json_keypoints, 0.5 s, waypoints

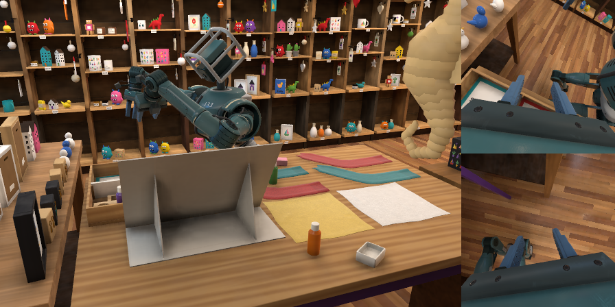R 382 -294 140, 25 7 -97, 26 -97 0, 55. L 418 136 226, 3 -67 -74, -100 -8 4, 53. Base. Camera 791 1513 560, -45 -83 -33, -88 47 -1
{"right": {"points": [352.2, -302.7, 256.0, 372.2, -258.1, 140.1, 391.8, -330.7, 139.9]}, "left": {"points": [415.3, 216.4, 315.6, 382.0, 133.4, 227.7, 454.6, 139.2, 225.0]}, "base": [0.0, 0.0, 0.000]}

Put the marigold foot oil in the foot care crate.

{"right": {"points": [351.6, -302.5, 255.9, 371.7, -257.9, 140.1, 391.2, -330.6, 139.9]}, "left": {"points": [398.1, 283.0, 339.4, 383.2, 200.2, 246.4, 452.3, 222.9, 243.6]}, "base": [0.2, 0.1, 0.000]}
